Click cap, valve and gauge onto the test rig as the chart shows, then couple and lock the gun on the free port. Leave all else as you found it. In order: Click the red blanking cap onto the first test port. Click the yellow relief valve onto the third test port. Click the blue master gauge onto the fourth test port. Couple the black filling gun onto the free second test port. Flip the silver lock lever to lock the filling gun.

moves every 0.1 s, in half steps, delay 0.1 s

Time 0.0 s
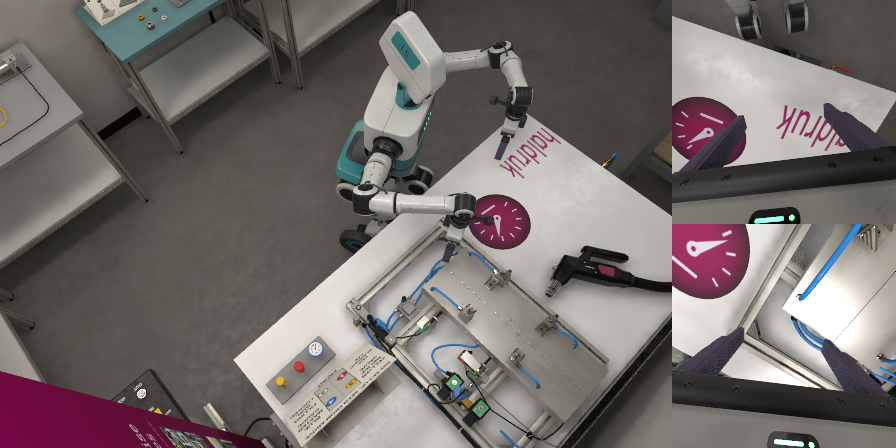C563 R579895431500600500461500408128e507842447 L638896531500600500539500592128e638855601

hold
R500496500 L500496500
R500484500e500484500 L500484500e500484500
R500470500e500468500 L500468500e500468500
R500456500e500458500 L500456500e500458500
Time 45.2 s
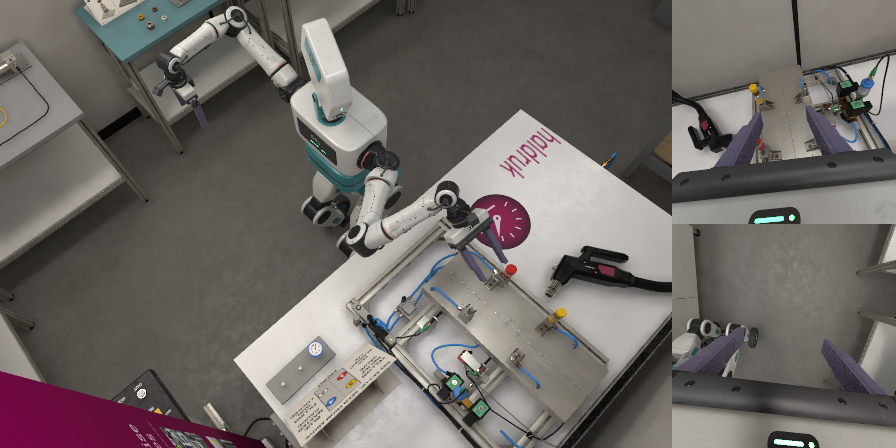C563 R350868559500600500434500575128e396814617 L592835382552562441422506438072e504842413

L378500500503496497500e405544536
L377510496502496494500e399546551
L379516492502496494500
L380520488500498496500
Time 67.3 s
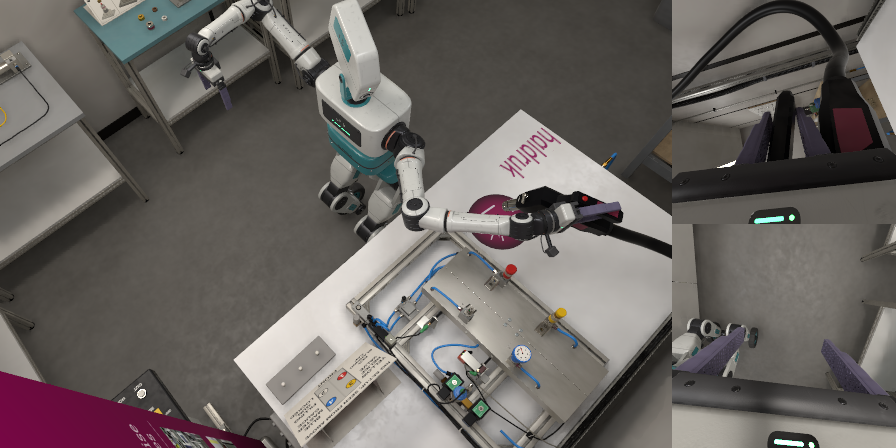C563 R371867578500600500434500575128e417814636 L679816419598503518494599512039e544836430

L427402406490530449500
L423428415488528448500
L431432422486526447500
L438434427484526447500
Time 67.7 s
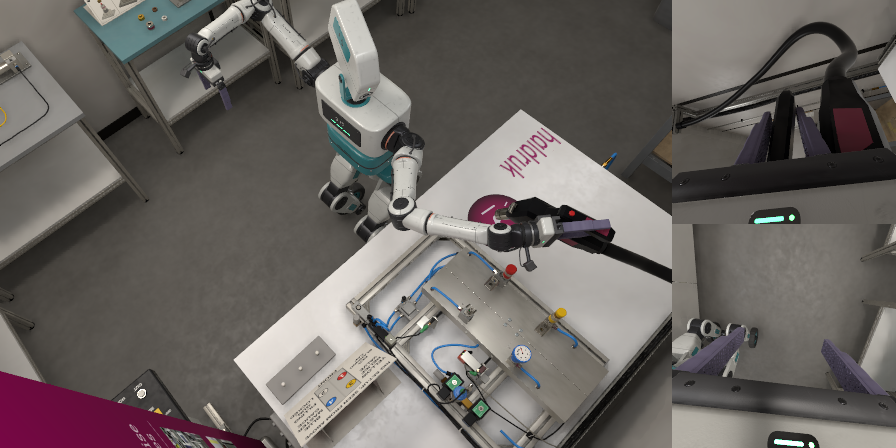C563 R371868578500600500434500575128e417814636 L660800396600491503508599513040e535835431

L437436431486526447500
L433452434484524447500
L430454430487524444500
L425450426490526443500
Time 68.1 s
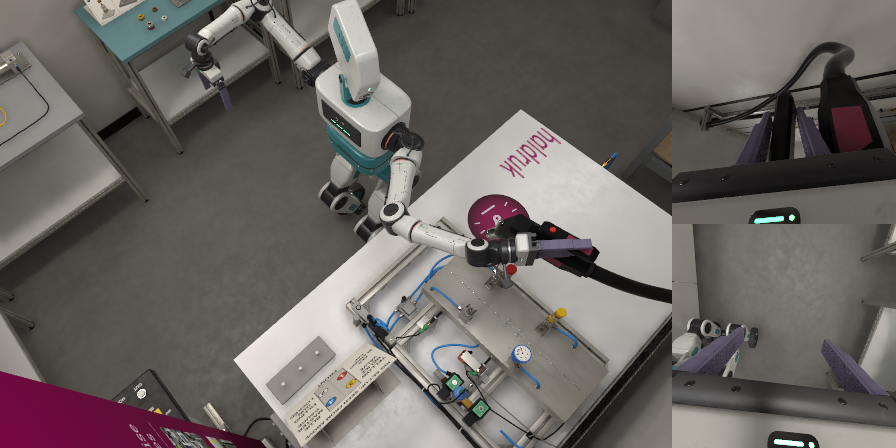C563 R371867578500600500434500575128e417814636 L643795380598480494521598505039e529842430

L418446423492526443500
L414448424492528443500
L414450424493528441500
L417450427491526441500
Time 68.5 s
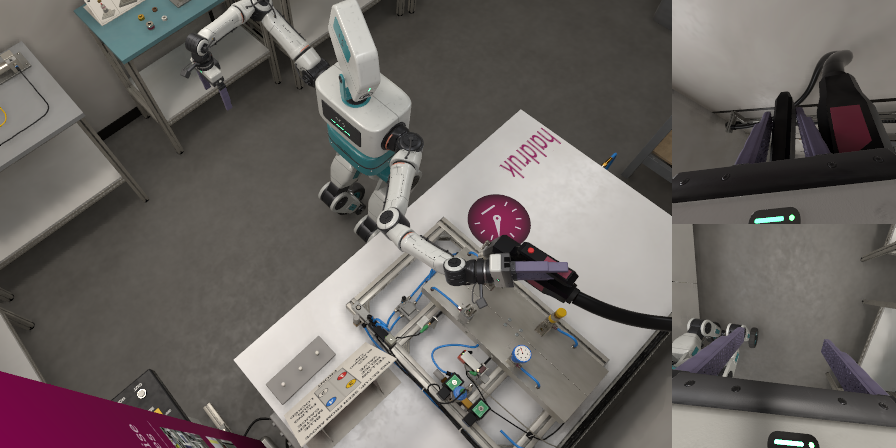C563 R371867577500600500434500575128e417814636 L625792363593466485534594498039e527850430

L417450427487526439500
L414454428484526440500
L416464440485518443500
L422476451488510446500
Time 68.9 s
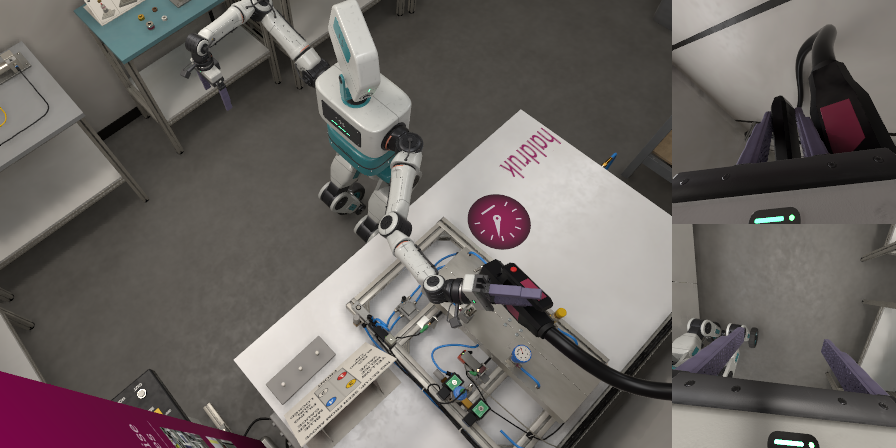C563 R371867577500600500434500575128e417814636 L609790348585455474543589487036e529855429

L444486472489504451500
L466492489491502458500
L487482506
hold
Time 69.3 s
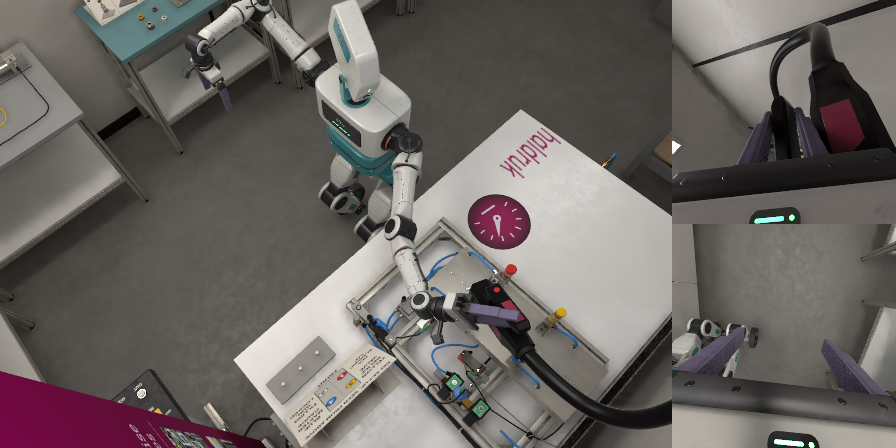C563 R371868577500600500434500575128e417814636 L596795336577445468551584480036e533858428

L503456527
hold
hold
hold
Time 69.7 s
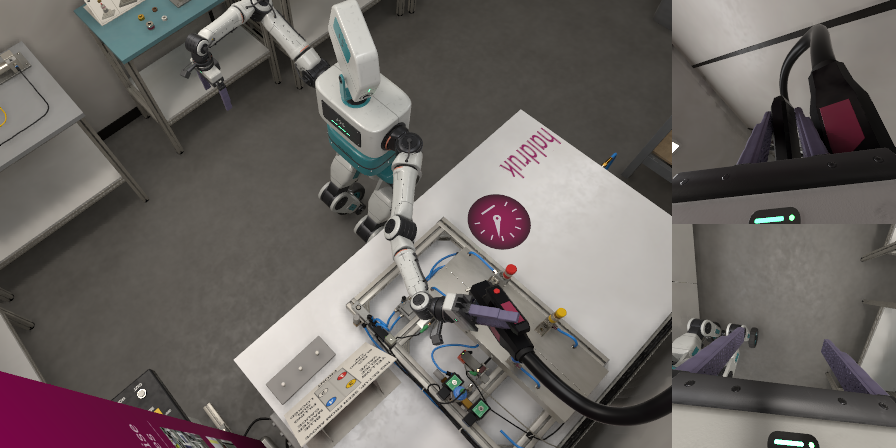C563 R371867577500600500434500575128e417814636 L595795335577446467550584479036e533858428

hold
hold
hold
hold
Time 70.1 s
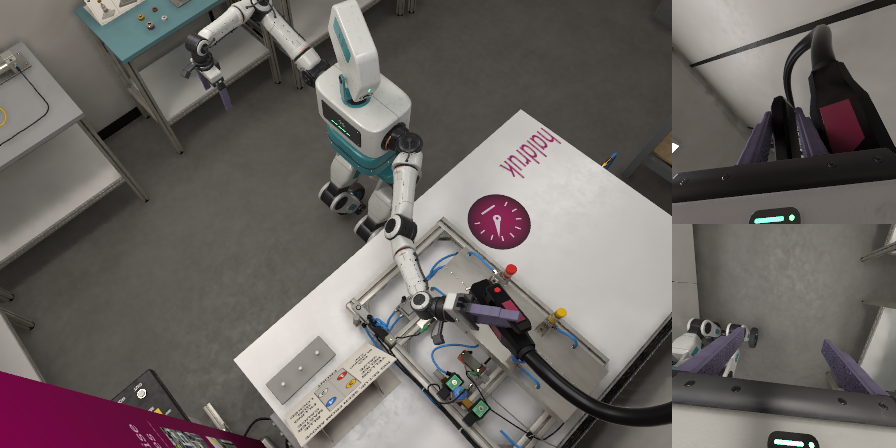C563 R371867577500600500434500575128e417814636 L596795336578446468550584481036e533857428

hold
hold
hold
hold
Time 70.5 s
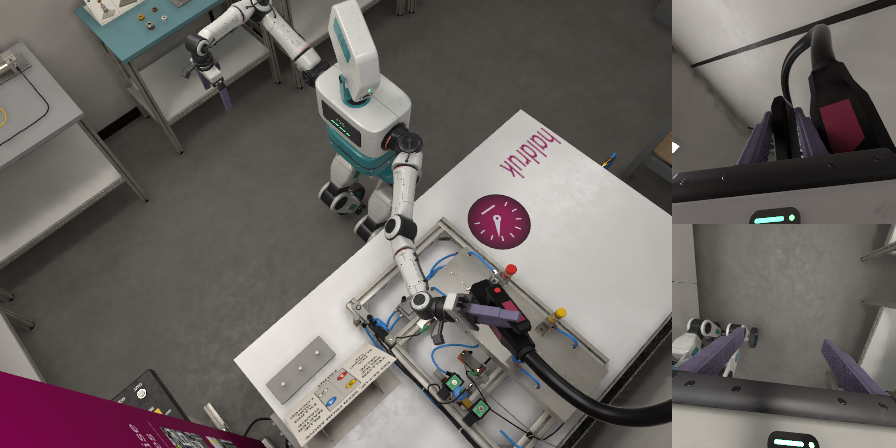C563 R371867577500600500434500575128e417814636 L596795336578446468550584480036e533858428

hold
hold
hold
hold
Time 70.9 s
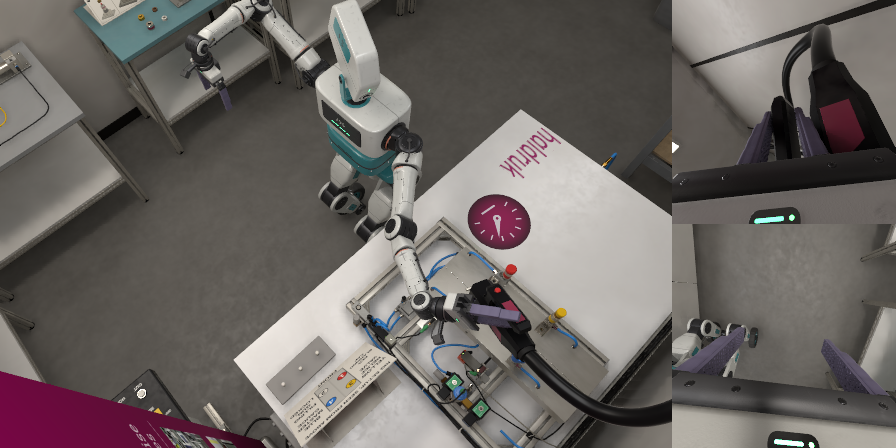C563 R371867577500600500434500575128e417814636 L596795336578446468550584480036e533858428

hold
hold
L491472524
L489482528
L488478525
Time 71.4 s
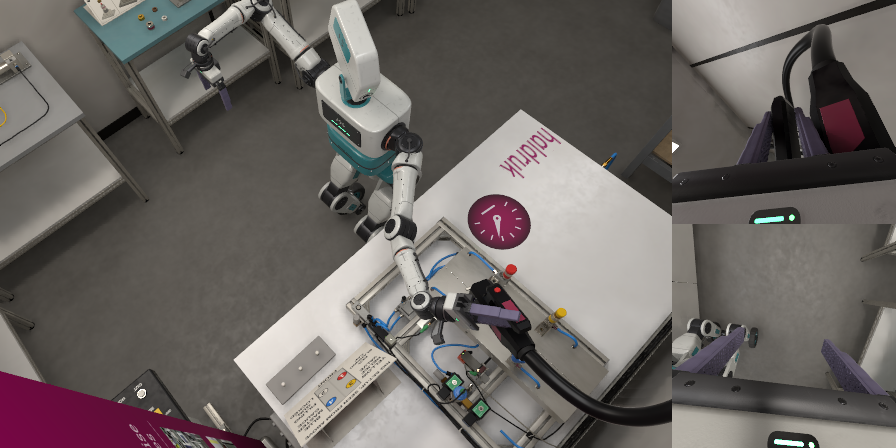C563 R371867577500600500434500575128e417814636 L596796336578446468550584480036e533859428

hold
hold
hold
hold
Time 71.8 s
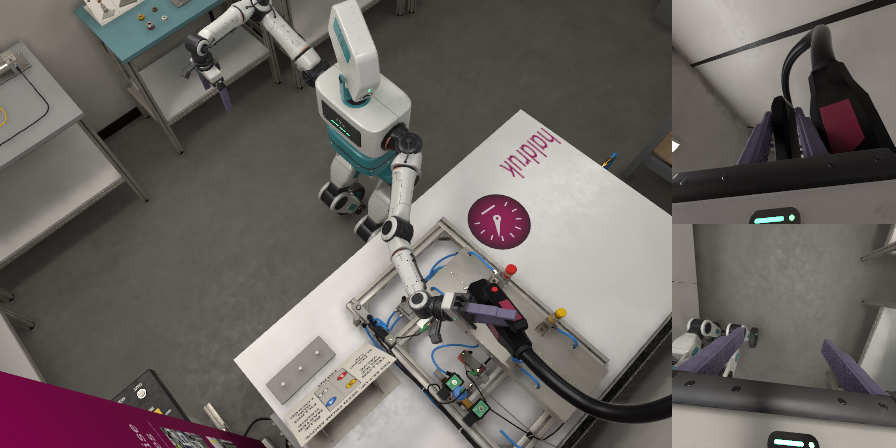C563 R371867577500600500434500575128e417814636 L595798337578446468550584480036e531862428

L496470516
L496472516
L494476515
L494476517
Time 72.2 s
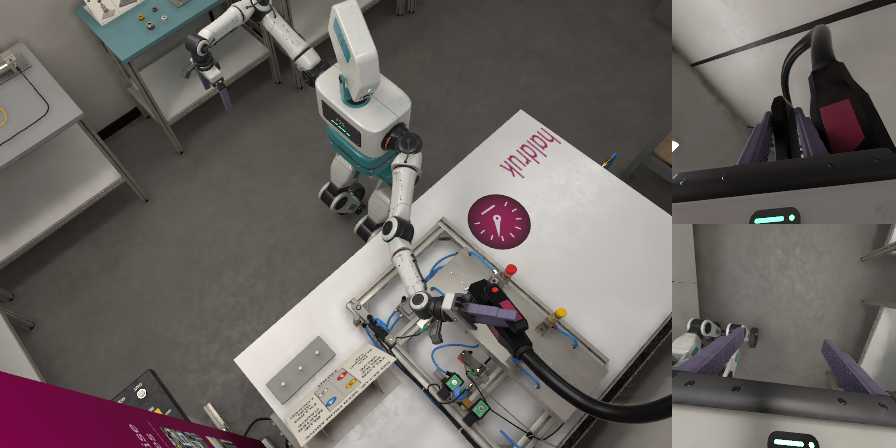C563 R371867577500600500434500575128e417814636 L596799337578446468551584480036e531862428

L494478517
L494478517
L494478517
L494478517
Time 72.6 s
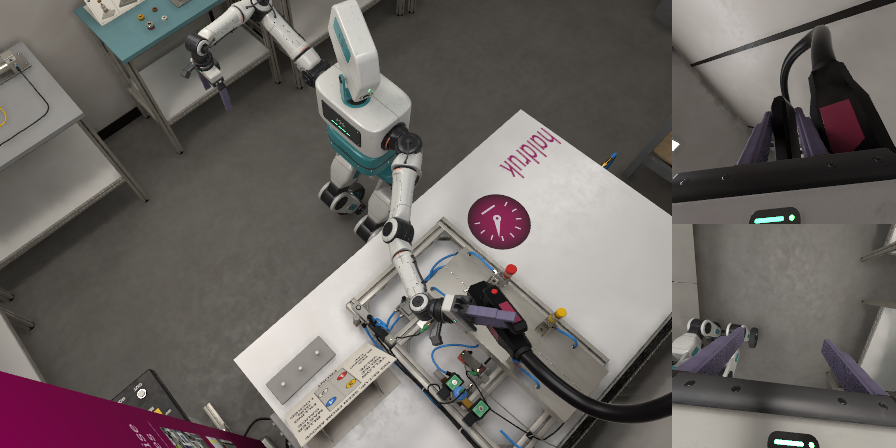C563 R371867577500600500434500575128e417814636 L596801337578445468551584480036e531864428

L494478517
L494484517
hold
hold
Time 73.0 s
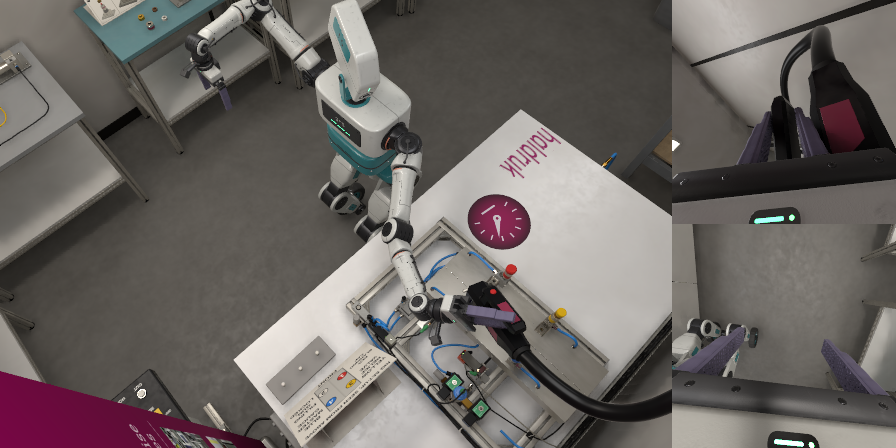C563 R371868578500600500434500575128e417814636 L595802337578445468551584480036e531865429

hold
hold
hold
hold
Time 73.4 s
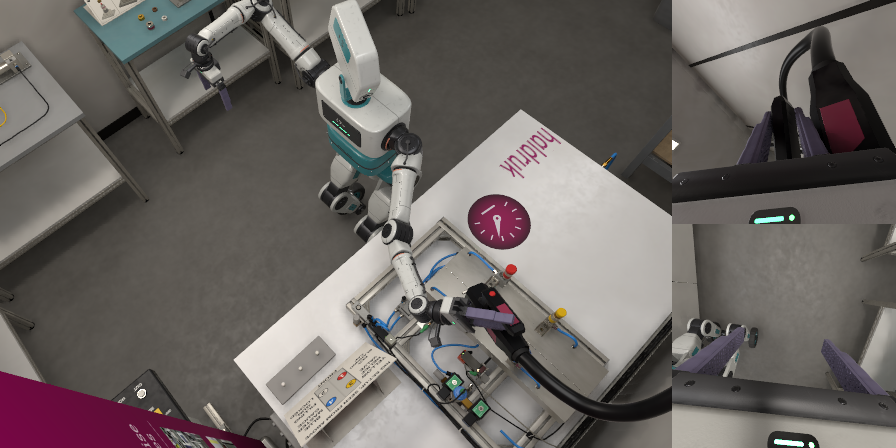C563 R371867577500600500434500575128e417814636 L595805337578446469551584481036e531867429

L494474515
L494484517
L494488515
L494488515
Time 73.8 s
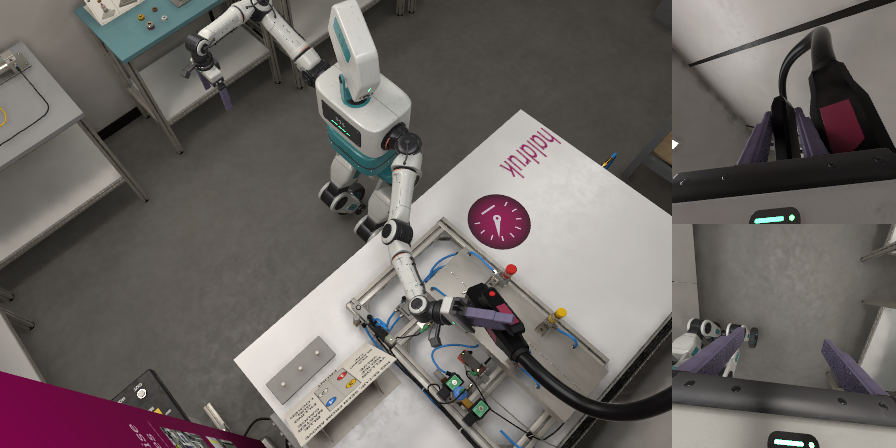C563 R371867577500600500434500575128e417814636 L596806337578446469551584480036e531868429

L494484515
L492482514
L492482514
hold
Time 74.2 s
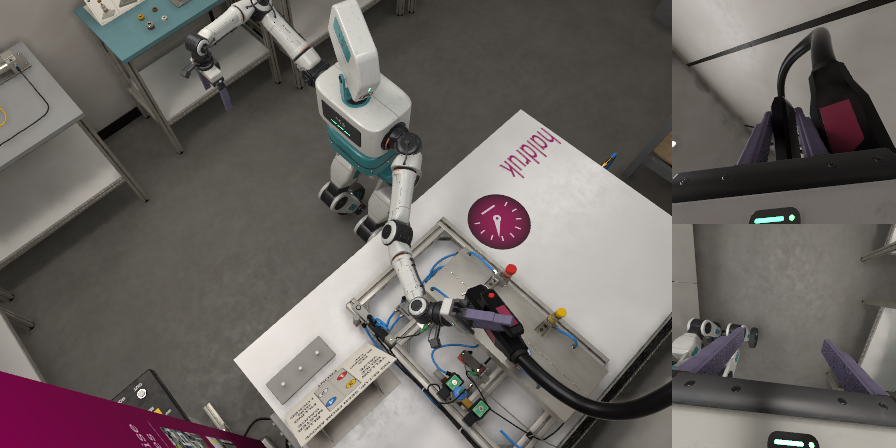C563 R371867577500600500434500575128e417814636 L596810337578446469550584480036e531870429

hold
L490480515
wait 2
L490474515
L490466515
L490460515
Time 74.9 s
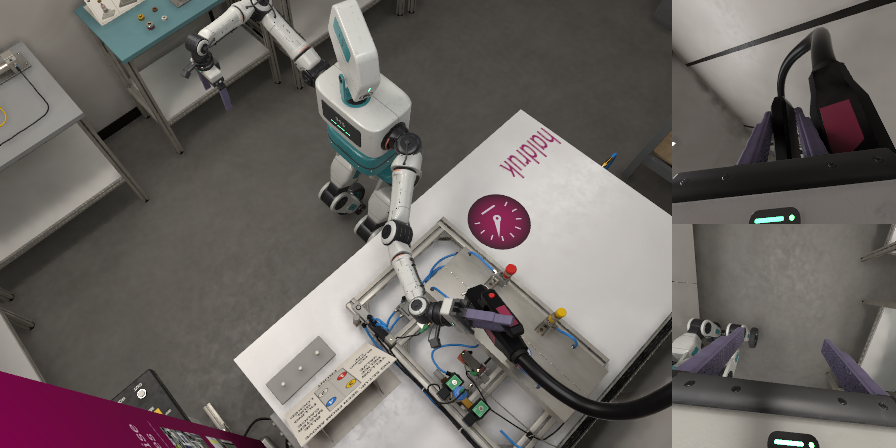C563 R371868577500600500434500575128e417814636 L596810337578447469550585480036e531870429

L490456515
L490454515
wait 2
L494472510496496477514
L498488506497500492506
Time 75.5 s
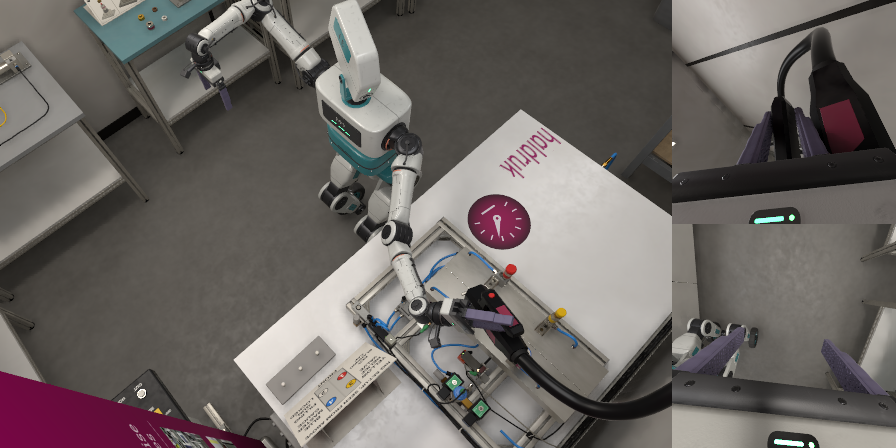C563 R371867577500600500434500575128e417814636 L596810337578447469550585480036e531870429

L503496503495510507500
L508500501493520519500
L513504499492526527500
L508514495492528531500
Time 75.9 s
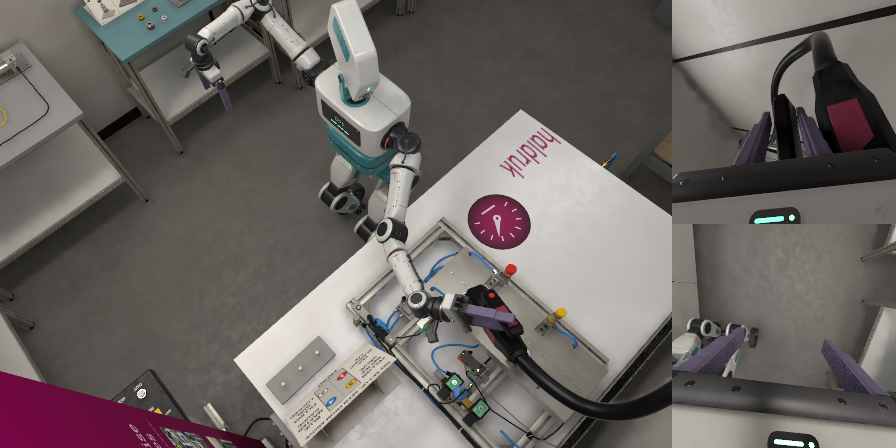C563 R371868578500600500434500575128e417814636 L597809338581454463538589475042e526868430

L489514500494524528500
L465512508495518519500
L434518515
L417522520499502504500
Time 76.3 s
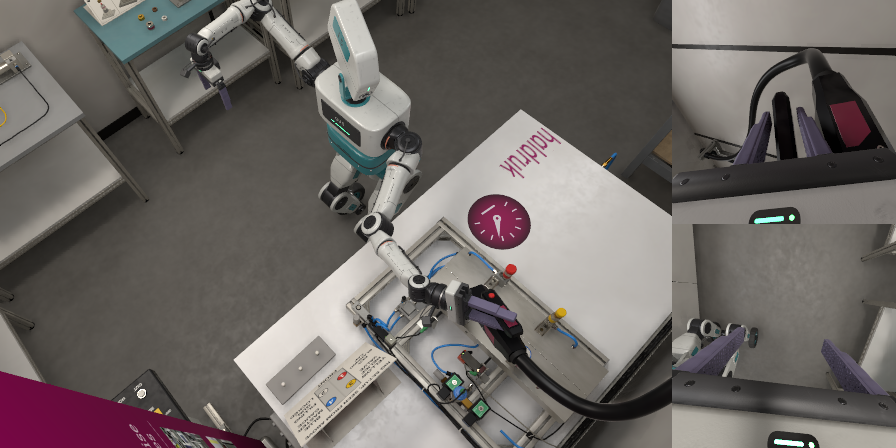C563 R371868578500600500434500575128e417814636 L595811338581469451515593465042e514865434

L441516514
hold
hold
hold
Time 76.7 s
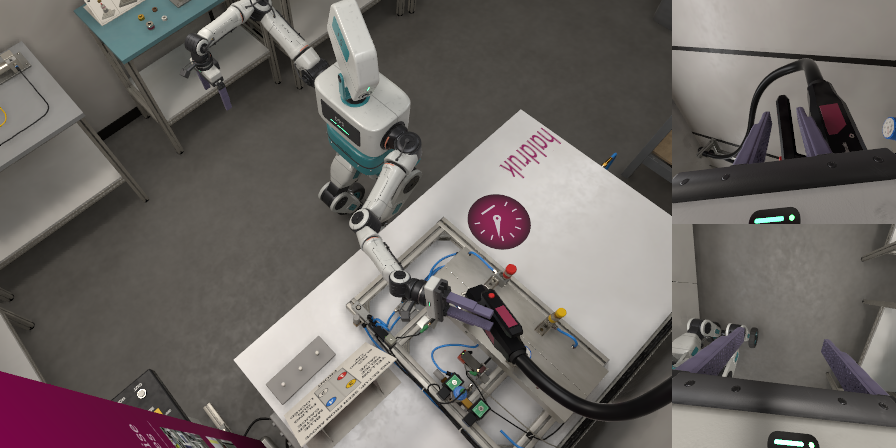C563 R371868578500600500434500575128e417814636 L583814341581470450513593465042e506868438

L482516519511496511460
L465534540521492523460
L452544559528492532460
L452556569533490536500
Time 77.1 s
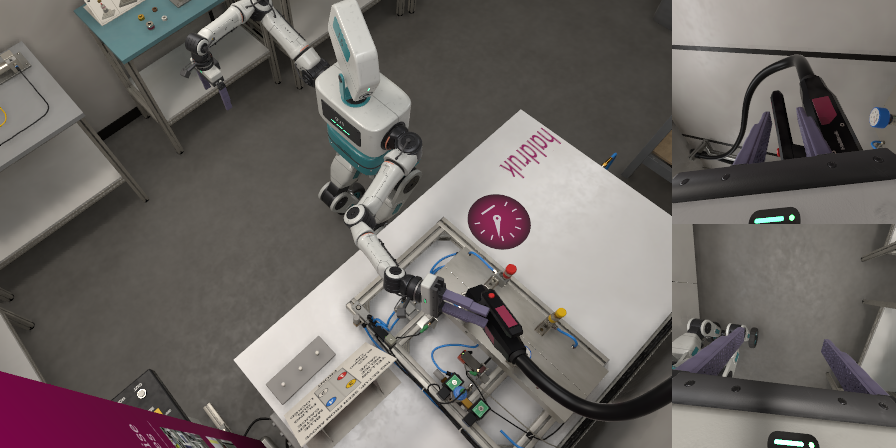C563 R371868578500600500434500575128e417814636 L580818345585480451506596472042e499864442

L462564577536490540477
L477570581537490542500
L493574579537490542500
L504576574536492540500
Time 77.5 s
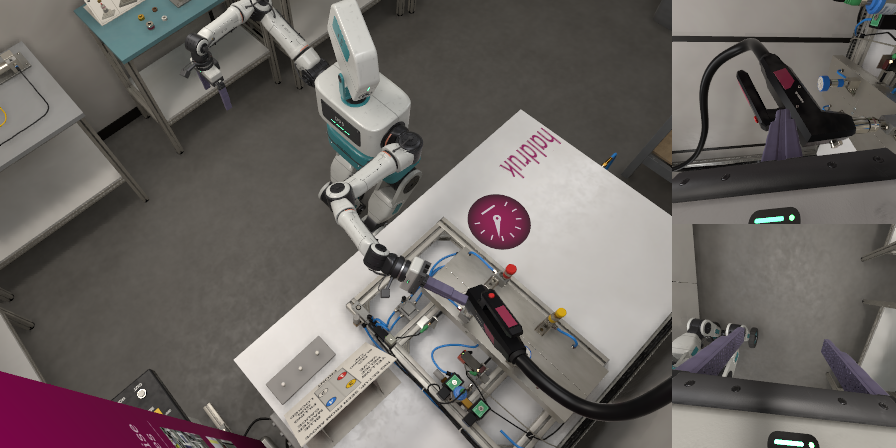C563 R371868578500600500434500575128e417814636 L571832362588518456479598497000e486848456

L508566563530494533500
L507550550525494525500
L503526527514496514500
L503508510504498506500
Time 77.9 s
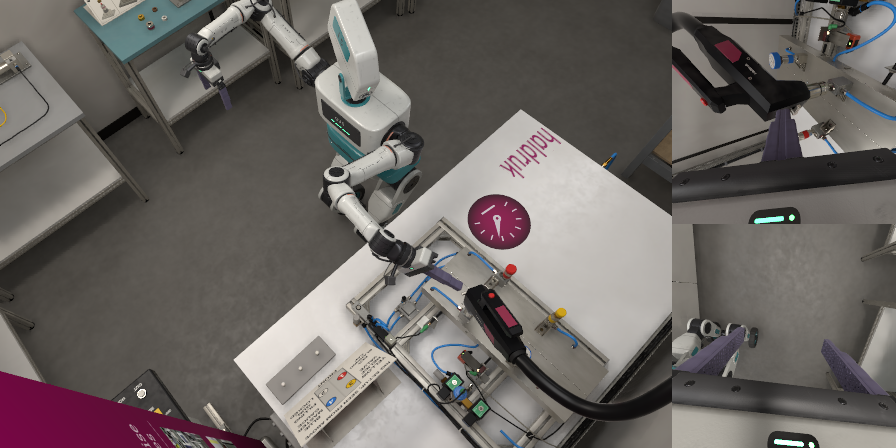C563 R371868578500600500434500575128e417814636 L572846375582548467456588517000e485837461

hold
hold
L511512487501500503500
L522526476
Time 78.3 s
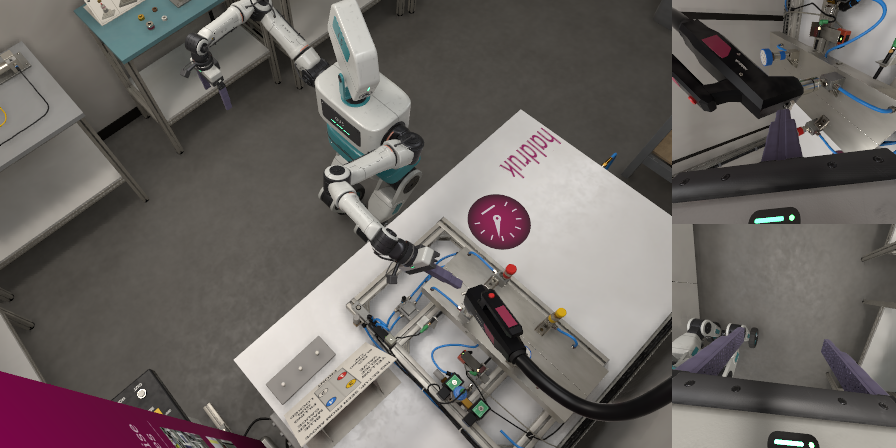C563 R371868578500600500434500575128e417814636 L573847377580550469453586519000e485836461

L521532480501502503500
L508530490
L501528498
L501532498
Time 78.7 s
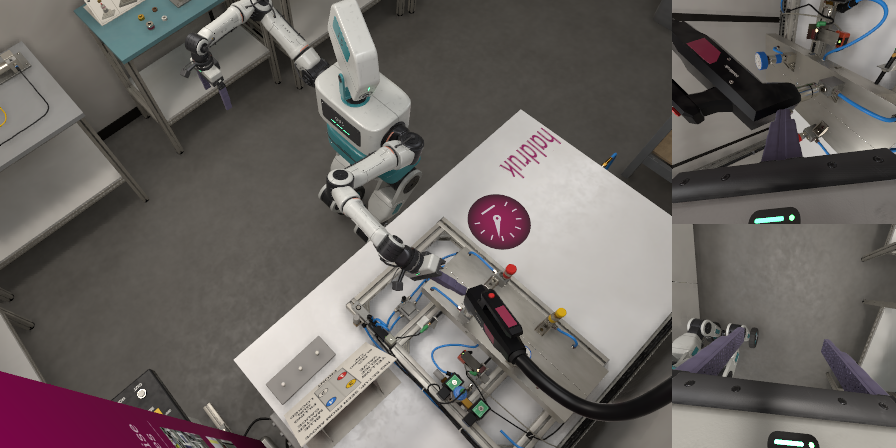C563 R371868578500600500434500575128e417814636 L576853373579552468452585520000e487837458

L503532499
L506528500
L511520504
L518522505
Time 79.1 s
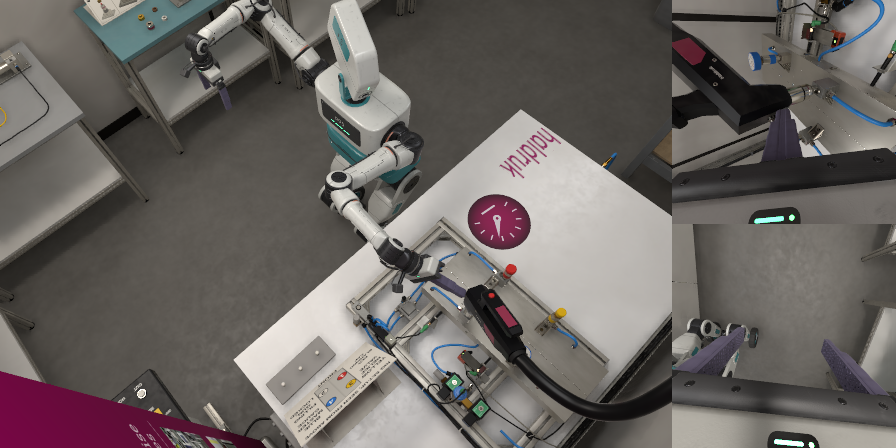C563 R371868578500600500434500575128e417814636 L576858373580552468452586520000e486840458

L522516504
L519510505
L505506504
L489502502
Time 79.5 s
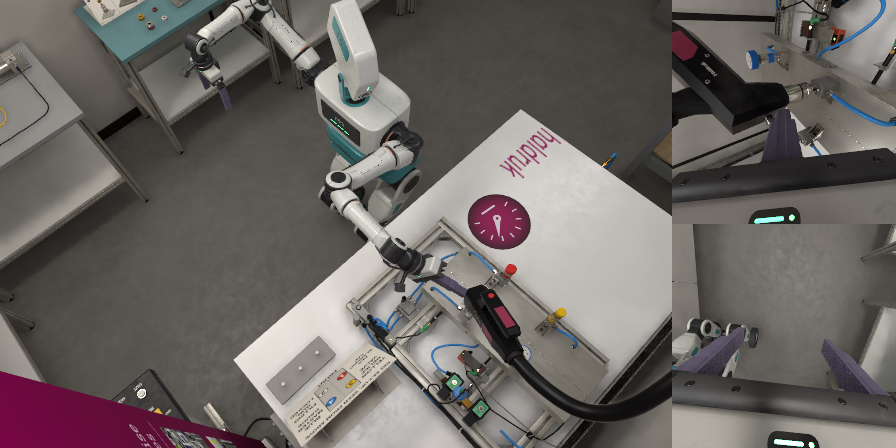C563 R371868578500600500434500575128e417814636 L578860374579551467453586520000e486840458

L466490504
L449480510
L462484509
hold
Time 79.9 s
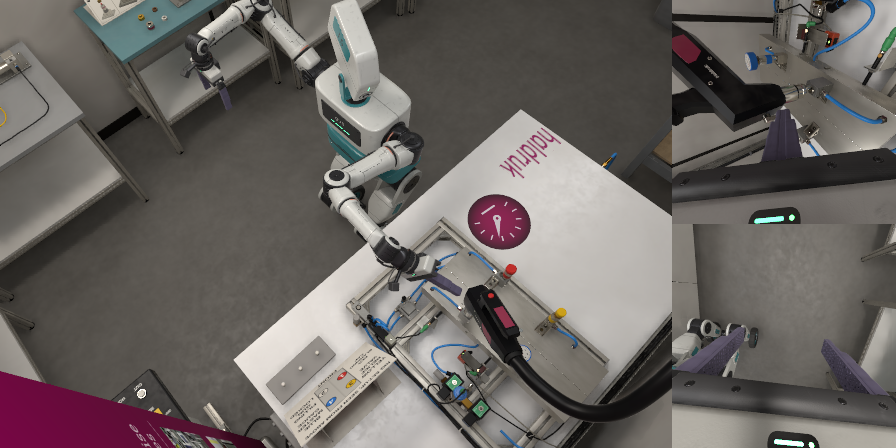C563 R371868578500600500434500575128e417814636 L574859375579552468452585520000e484841461

hold
hold
hold
hold
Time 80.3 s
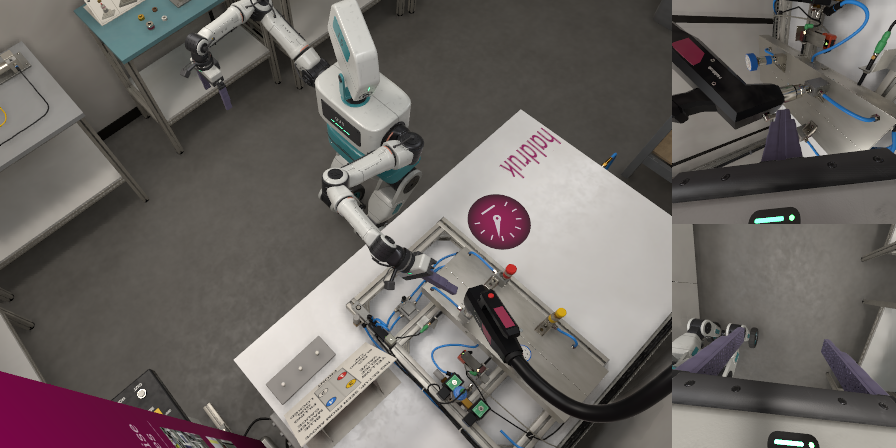C563 R371868578500600500434500575128e417814636 L571858376579552468452585520000e483841462

L466486504500500500540
L431472508500500500540
L415464510500500500540
L419466510500500500540
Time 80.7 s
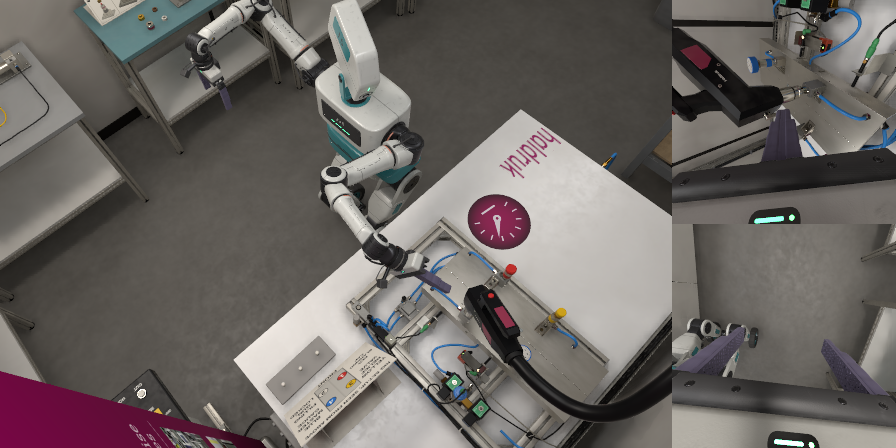C563 R371868578500600500434500575128e417814636 L566856376579552468452585520000e481841464

L431472508500498500540
L446478507500498500540
L471486504500500500540
L491496501500500500540
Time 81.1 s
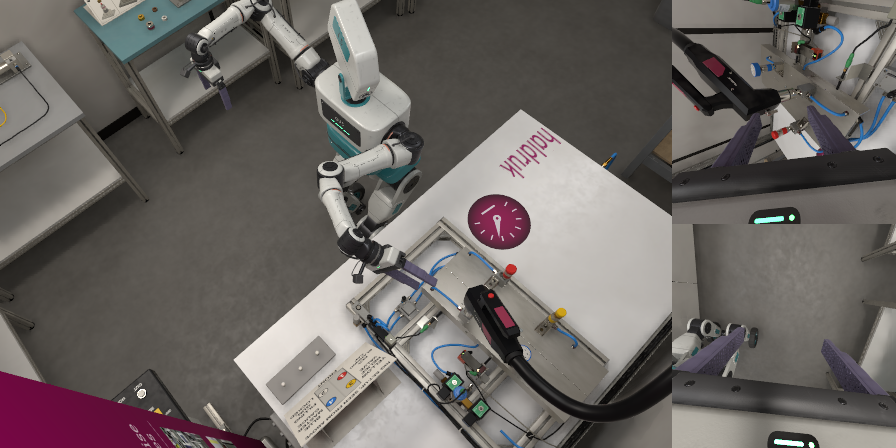C563 R371868578500600500434500575128e417814636 L548848378580552469452586519085e479840468

L500502500500500500523
hold
hold
hold
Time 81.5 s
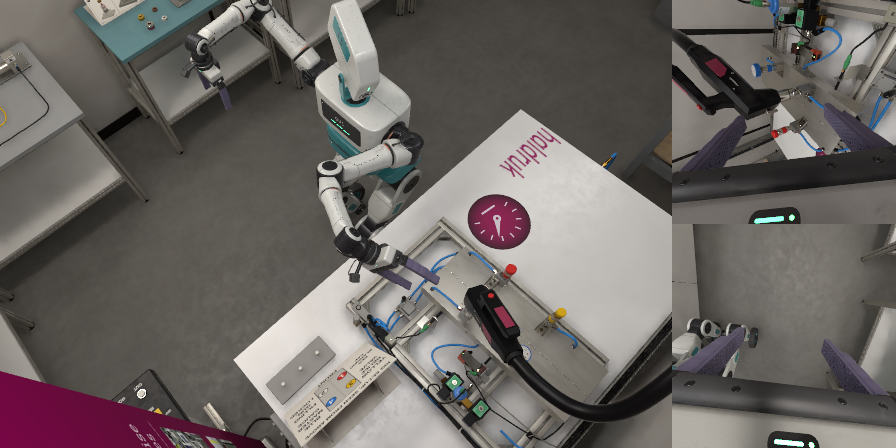C563 R371868578500600500434500575128e417814636 L547848379580552468452586519128e479840468

hold
hold
hold
hold
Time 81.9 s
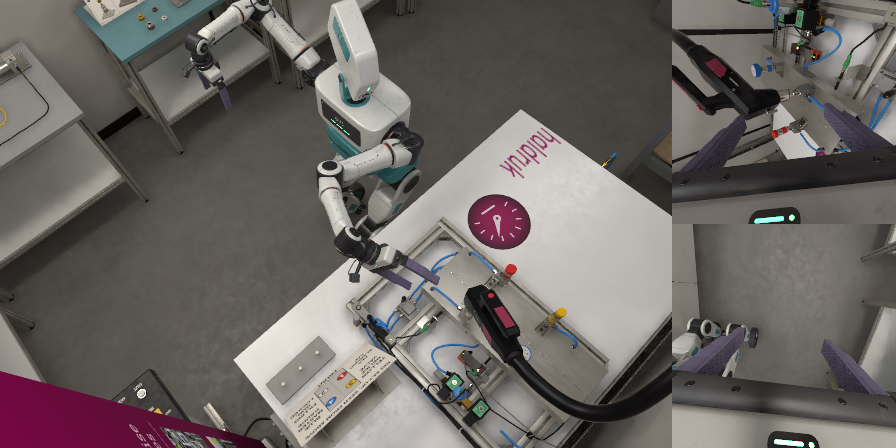C563 R371868578500600500434500575128e417814636 L547848379580552468452586519128e479840469

hold
hold
hold
hold
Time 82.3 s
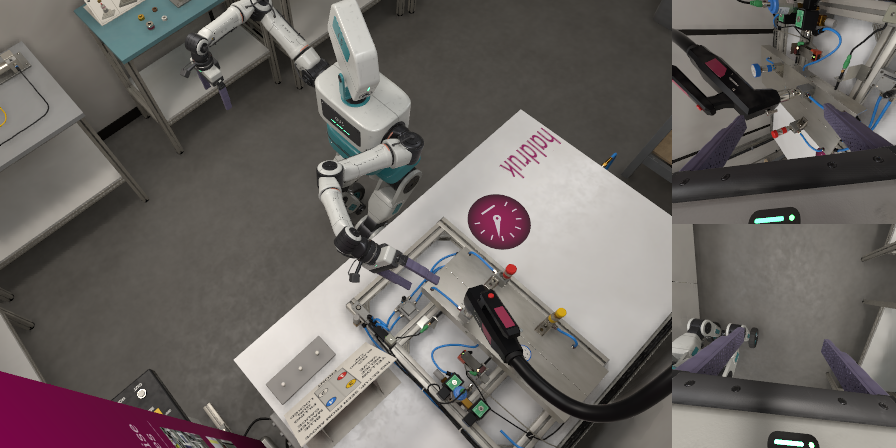C563 R371868578500600500434500575128e417814636 L547848379580552468452586519128e479840469

done
